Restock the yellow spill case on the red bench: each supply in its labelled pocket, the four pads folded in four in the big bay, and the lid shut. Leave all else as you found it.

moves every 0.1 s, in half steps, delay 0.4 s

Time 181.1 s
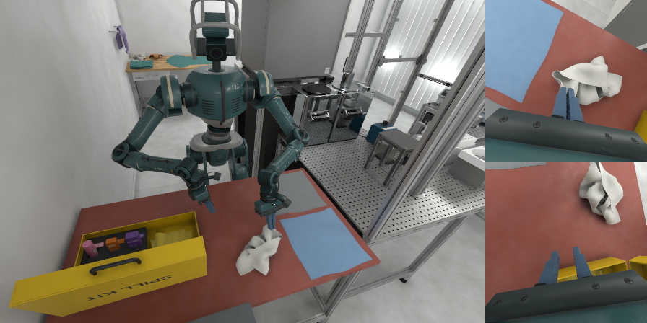C537 R476678404537593495529483406027e388637437 L537687391514594470411498454003e569632471

L494458527494526496500
L494458527494526498500
L492456529492524499500
L490456531488524501500
L488458531486524503500
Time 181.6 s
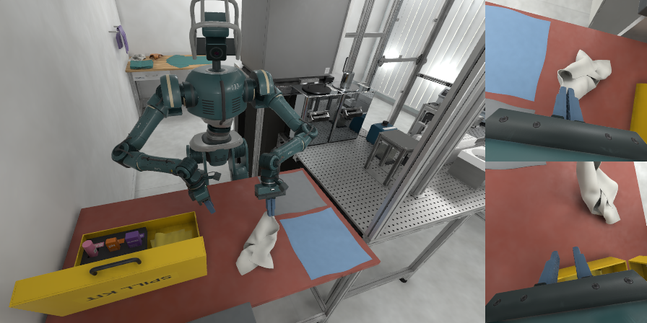C537 R476678404537593495529483406027e388636437 L535676398509592462403499476003e579628476

L488458531488524503500
L488458531488522503500
L488456531486522503500
L489458533486524503500
L489458533486524503500
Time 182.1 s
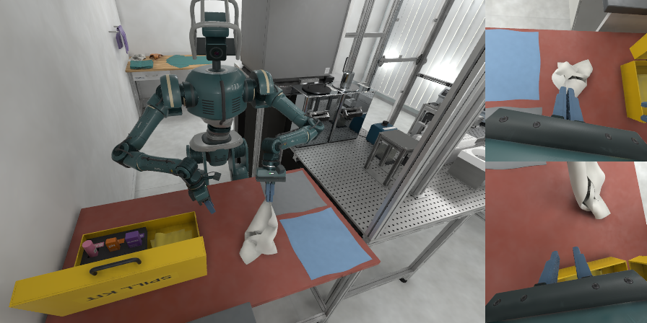C537 R476678404537593495529483406027e388637437 L533664406499588452400498498003e588624483

L489458533488522503500
L487456533488524503500
L489456533486524503500e525476536
L489456533486522503500
L489458533488522503500
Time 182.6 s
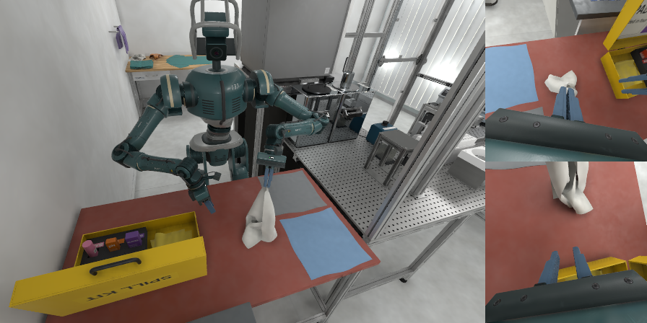C537 R476678404537593495529483406027e388637437 L530653414486581443402497520003e595621492

L488462529488520503500
L492466525490518503500
L492472523490516503500
L493476519492514501500
L495482514494510500500
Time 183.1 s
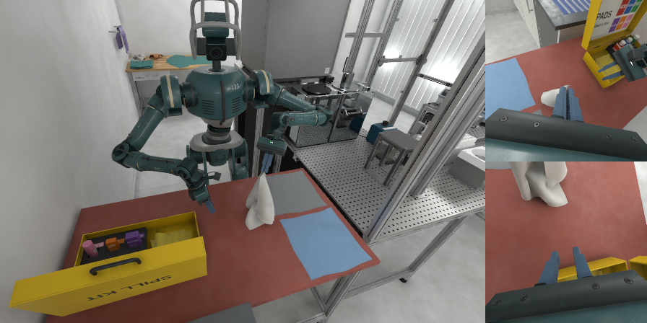C537 R476678404537593495529483406027e388637437 L527642423471574439408498540003e601616501

L495484510496508502500
L497488508498506502500
L498494504
hold
hold
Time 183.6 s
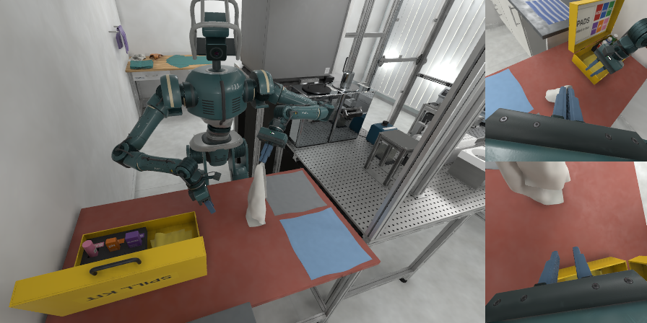C537 R476678404537593495529483406027e388637437 L525634429462568437415500552003e604613508

hold
hold
hold
hold
hold
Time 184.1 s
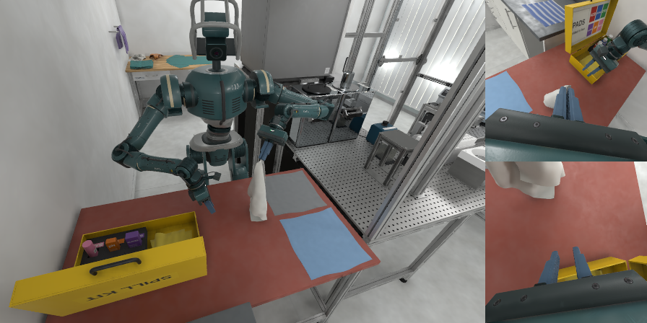C537 R476678404537593495529483406027e388637437 L524633430460567438416500554003e604612509

hold
hold
hold
hold
hold
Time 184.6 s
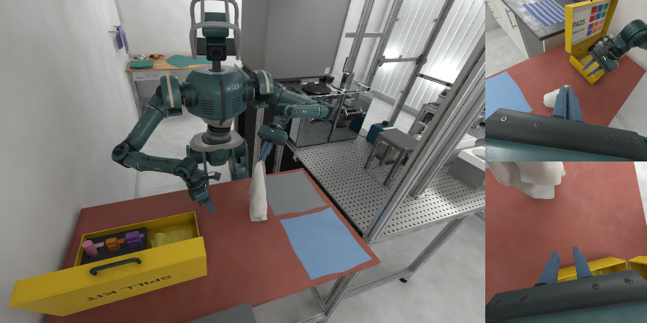C537 R476678404537593495529483406027e388637437 L524633430460567438416500554003e604612509

hold
hold
hold
hold
hold
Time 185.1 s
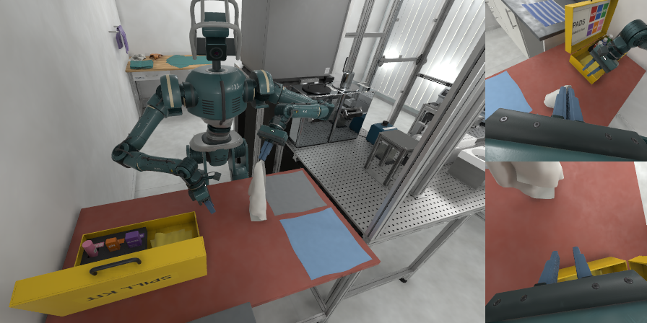C537 R476678404537593495529483406027e388637437 L524633430460567438416500554003e604612509

hold
hold
hold
hold
hold
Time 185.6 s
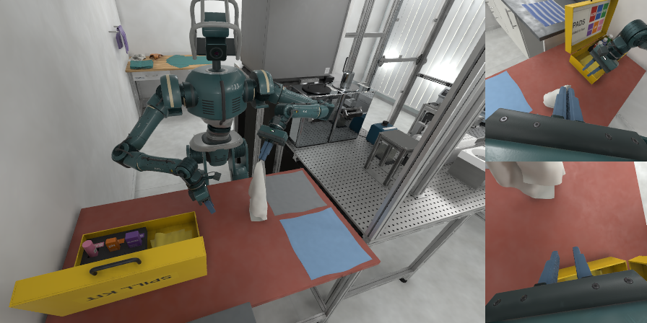C537 R476678404537593495529483406027e388637437 L524633430460567438416500554003e604612509

hold
hold
hold
hold
hold
